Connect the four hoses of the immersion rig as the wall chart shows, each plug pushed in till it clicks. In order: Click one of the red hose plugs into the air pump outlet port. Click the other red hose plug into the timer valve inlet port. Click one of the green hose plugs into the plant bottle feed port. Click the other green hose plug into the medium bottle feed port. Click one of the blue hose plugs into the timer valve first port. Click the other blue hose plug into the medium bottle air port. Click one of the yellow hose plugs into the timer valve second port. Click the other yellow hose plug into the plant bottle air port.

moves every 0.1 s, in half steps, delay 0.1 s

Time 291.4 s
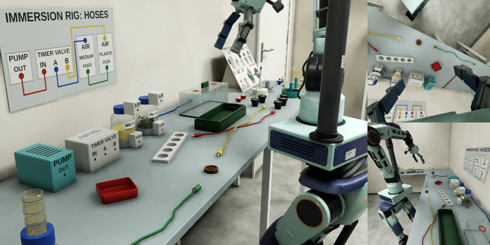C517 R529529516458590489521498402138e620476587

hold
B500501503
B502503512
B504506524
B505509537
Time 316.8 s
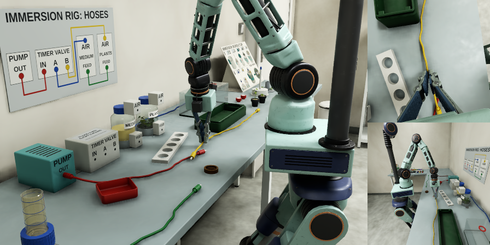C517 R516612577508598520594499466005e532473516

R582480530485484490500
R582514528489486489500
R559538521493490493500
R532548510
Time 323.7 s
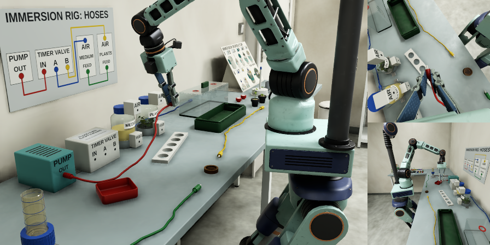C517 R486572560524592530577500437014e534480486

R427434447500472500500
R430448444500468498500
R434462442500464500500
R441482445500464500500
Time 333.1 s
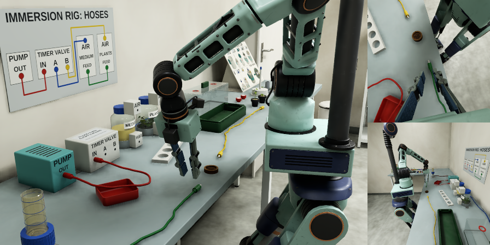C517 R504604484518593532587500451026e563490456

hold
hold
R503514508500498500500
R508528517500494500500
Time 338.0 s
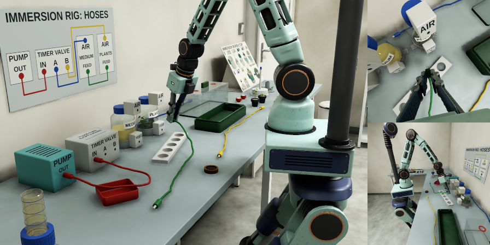C517 R487598591475593526572500570013e545467532

R515538553502464500500e509518586
R504546544500474500500e498526581
R488548532500486500500e486530566
R478544519
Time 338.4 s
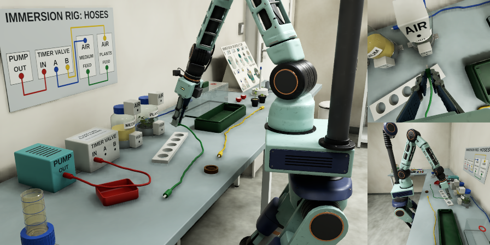C517 R490605602469593518551500586013e546471550

R479536513
R487524508
R494510503
hold
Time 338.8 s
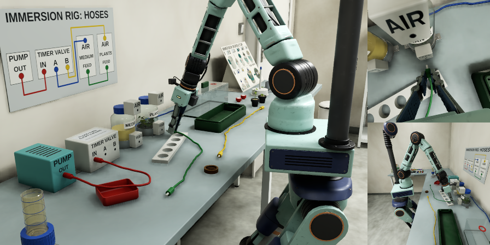C517 R486615606468593517548500588013e542476558

hold
hold
R495500507
R488500514
R486500514
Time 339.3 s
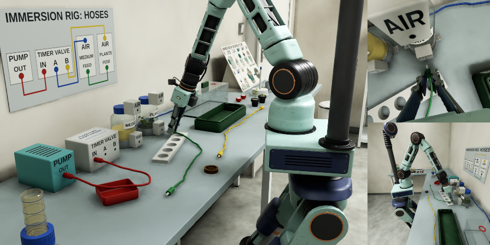C517 R485615607468593517548500588013e541477558

R487500510
R489498507502500502500
R489500507
R487500508
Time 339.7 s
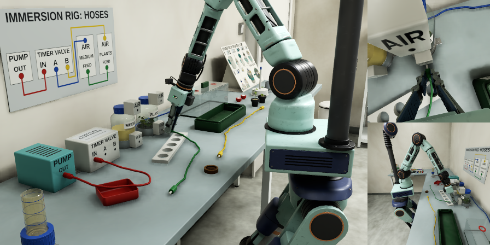C517 R482615609468593518548500588013e539478559

R487500508
hold
R493498505
hold
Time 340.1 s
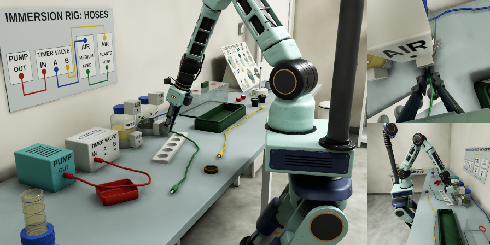C517 R481615610468593517547500588013e538479559

hold
hold
R483498510502500504500
R470496518
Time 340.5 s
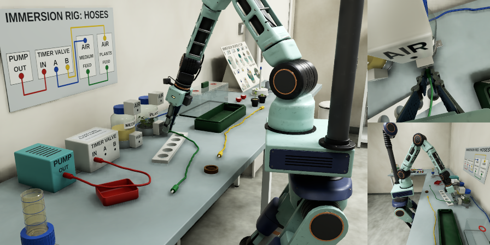C517 R480615610468593517548500588013e537479559

R462494521
R457492524505500505500
R462494521
R464494519
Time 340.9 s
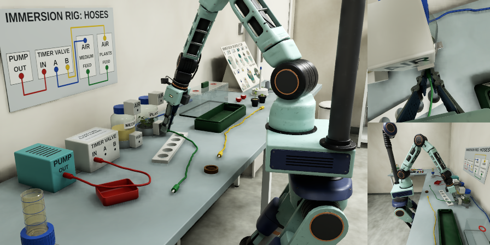C517 R479615611469594516547501588013e534480558

R477496513505500505500
R489498505502500504500
R500498500502500502500
R506500497500500500500
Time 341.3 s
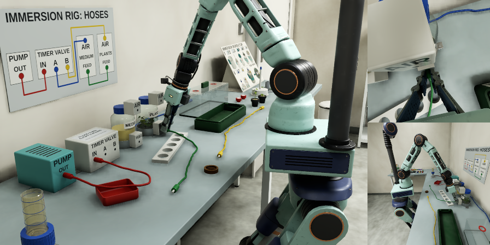C517 R479615611469594516547500588013e535480558

R507500495
hold
hold
R507500495498500498513
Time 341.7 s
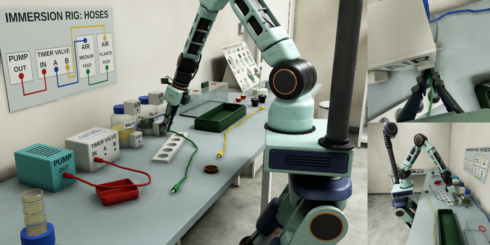C517 R479615611469593517547500588013e536479558

hold
R506500497500500498500
R500500500
R504490498
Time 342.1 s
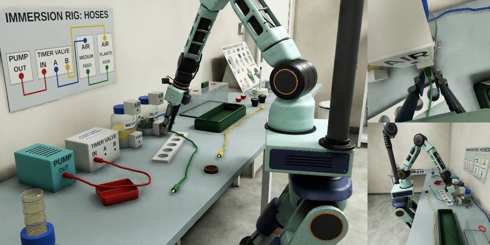C517 R480615611469594516547500588026e535479557

R511468493
R516448480500496500500
R513440460500488500500
R506450437500478500500
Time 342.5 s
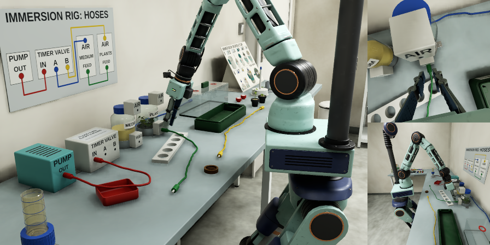C517 R482607608469594516545500589026e539475553

R496470420500468500500
R489486413500464500500
R487490411500462500500
R488490409498460500500
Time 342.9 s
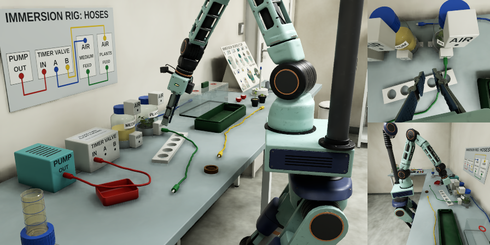C517 R481600590466594509523499597026e547469545

R489492411498462500500
R491494410498464502500
R492494408498462502500
R496496410500462500500
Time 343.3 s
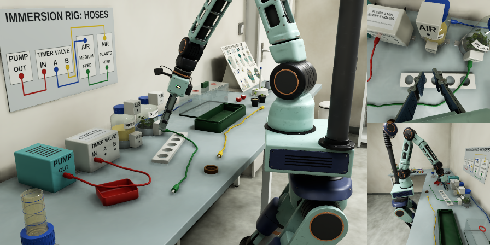C517 R479599570464593498494500600026e551466541

R496500410500462500500
R496500410498462500500
R500502409498462500500
R500502407498462502500
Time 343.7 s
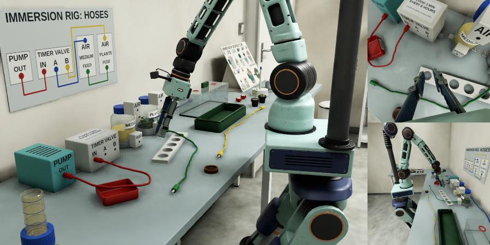C517 R479598550466593488466500594026e554465537

R500504407498462502500
R503504411498462500500
R507506410498462500500
R513506412498462500500
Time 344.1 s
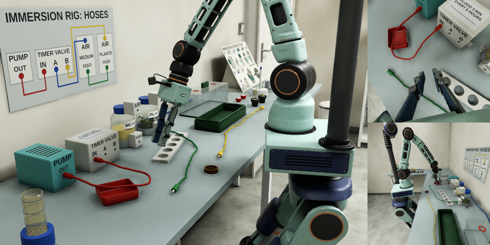C517 R480599530470593478440500580026e554464535

R517508413498462500500
R524512418498462500500
R534518421498462500500e487502492
R541520424498464500500
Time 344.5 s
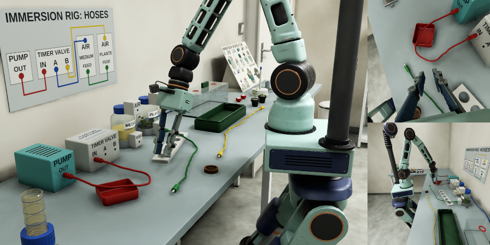C517 R484601512477593470420500560026e552465533

R541518430498466500500
R537516445498472500500
R529512460498478500500
R517508476498486500500
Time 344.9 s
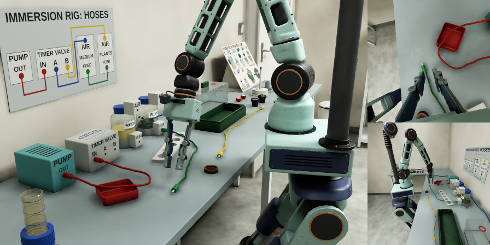C517 R493605498485592465408500539026e549465532

hold
R500500500
hold
hold
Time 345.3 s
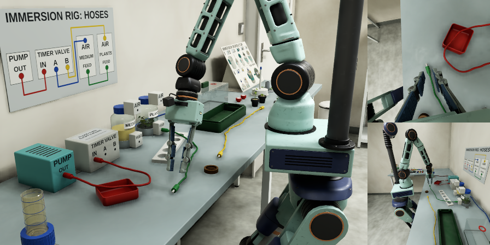C517 R494606496486592463407500536026e548466532

R499518490500496500500
R495538480500492500500
R495546480500492498500
R498544488
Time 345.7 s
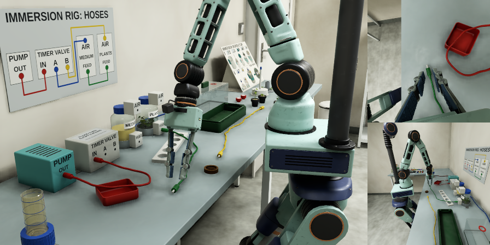C517 R494611493488592463405500532026e543468534

R501536496
R500526500500500502500
R500514500
hold
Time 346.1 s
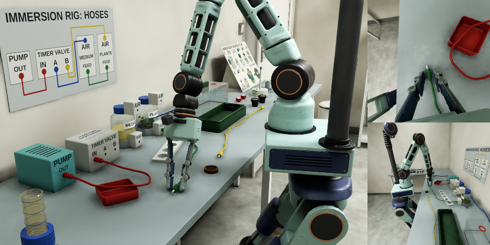C517 R494617492488592462405500531026e534474540

hold
R500508500500500500474
hold
hold
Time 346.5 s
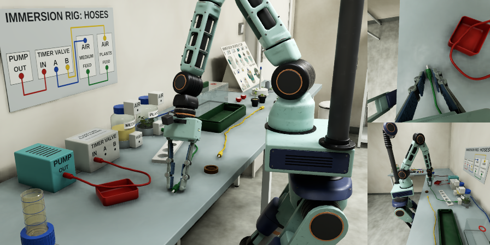C517 R494618492489592462405501531022e534474540

hold
hold
hold
R494494501
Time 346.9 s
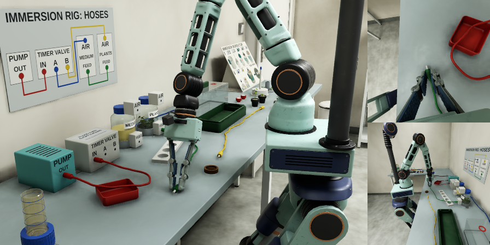C517 R494618492488592462405501531013e534474540

R494472503
R490452515500508500500
R475444538500520500500
R459452558500528500500
